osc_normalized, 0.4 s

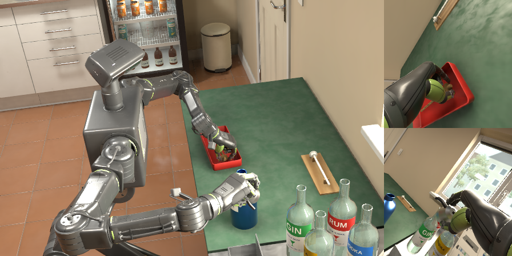R 415 -391 335, 55 44 -71, 57 42 70, 37, tips 15 21 124, 24 72 125, 6 73 125, -10 43 56, -22 41 51. L 381 216 26, -14 20 -97, -98 -16 11, 12, tips 15 -28 125, 15 -66 126, 6 -43 74, -10 -40 66, -21 -39 59. Base. Camera 317 -1529 1277, -3 85 -53, 100 -3 -9

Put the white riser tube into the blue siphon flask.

[0.000, 0.000, 0.000, 0.000, 0.000, 0.000, 0.55, 0.000, 0.000, 0.000, 0.000, 0.000, 0.000, 0.000, 0.000, 0.000, 0.000, 0.000, 0.000, 0.000, 0.000, 0.000, 0.004, 0.000, 0.194, 0.000, 0.000, 0.000, 0.71, 0.000, 0.008, -0.001, 0.001, -0.008, 0.001, 0.000, 0.000, 0.000, 0.000, 0.000, 0.000, 0.000, 0.000, 0.000, 0.000, 0.000, 0.000]
